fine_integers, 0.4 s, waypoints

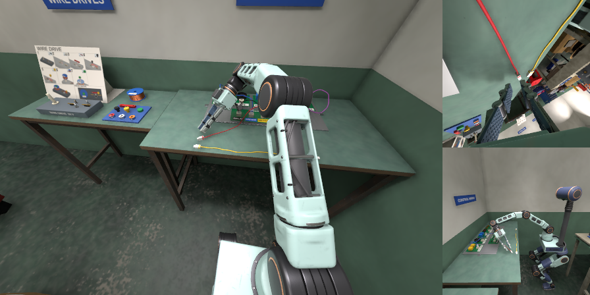R 501 307 869, -56 52 -64, -80 -53 27, 24. Base. Camera 0 148 1287, 68 11 -73, 16 -99 0
50088,30661,86866,-22993,14237,12461,2401,0,0,0

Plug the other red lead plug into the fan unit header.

50028,31651,85540,-22955,14840,13033,2401,-5,-3,0
